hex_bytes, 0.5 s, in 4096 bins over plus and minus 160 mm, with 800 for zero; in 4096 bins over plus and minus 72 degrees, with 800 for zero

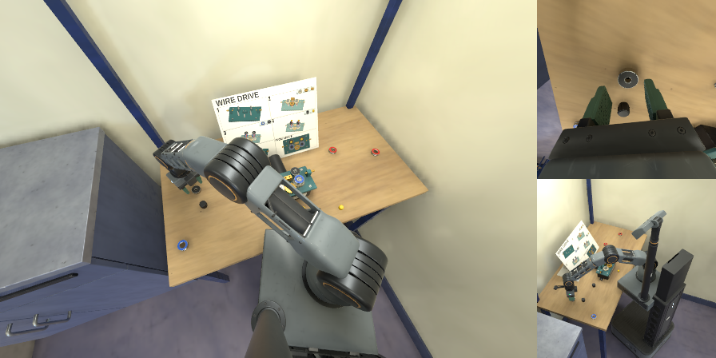R -302 659 362, 0 100 0, 65 0 76, 52. Base. Head 5 60. Camera 716, 0 86 51, 100 0 0

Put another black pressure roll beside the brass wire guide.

7F18209FE80080080072F800800800800800
